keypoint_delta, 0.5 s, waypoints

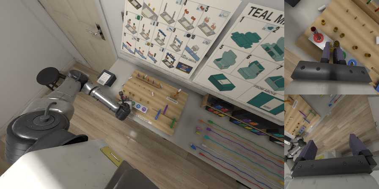R 348 217 -143, 0 100 0, 50 0 -87, 94. L -121 717 230, -1 71 70, 100 0 2, 13. Base. Head 37 69. Camera 813, 0 93 36, 100 0 0

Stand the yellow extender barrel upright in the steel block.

R500500500 L500513500487500500513500500 B500500500
